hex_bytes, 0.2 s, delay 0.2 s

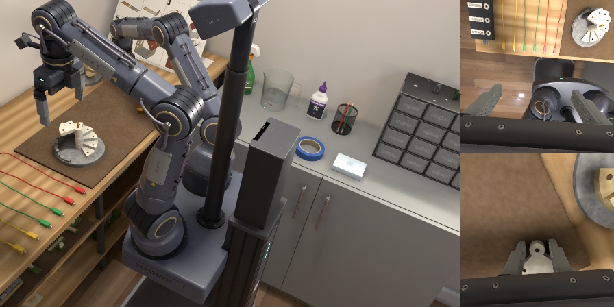R -254 1100 1590, 0 100 0, -64 0 77, 36. L -286 737 933, 0 100 0, 43 0 90, 110. Base. Camera 1983, 10 66 75, 99 -14 0

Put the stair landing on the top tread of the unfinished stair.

7F78017E27E980981AFEE800800800800800800000800800800
